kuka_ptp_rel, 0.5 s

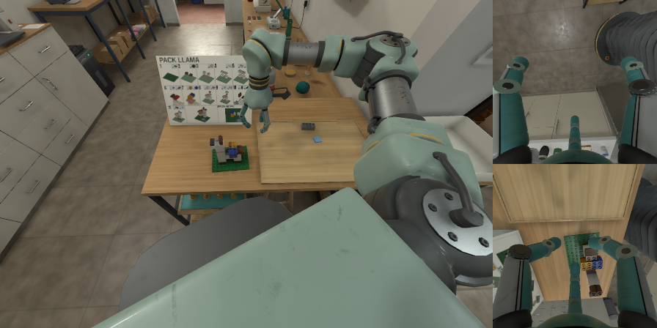R joints 95 50 -96 102 -120 109 73, 485 -280 1009, -5 -1 -100, -55 83 3, 49, tips 0 -33 147, 28 16 147, -28 16 147. L joints 17 110 1 121 -103 117 -100, 291 448 1167, 0 0 -100, 0 -100 0, 142, tips 0 82 147, 71 -41 147, -71 -41 147. Torso joints 414. Base. Head -27 56. Camera 88 -32 1437, 50 -25 -83, -45 -89 0

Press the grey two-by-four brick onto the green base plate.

R: PTP_REL {A1 0.92, A2 4.36, A3 -10.84, A4 -16.24, A5 -0.86, A6 -2.28, A7 -44.34}
R: GRIP(49.3)
L: PTP_REL {A1 -0.12, A2 0.01, A3 0.10, A4 -0.01, A5 0.02, A6 -0.03, A7 0.04}
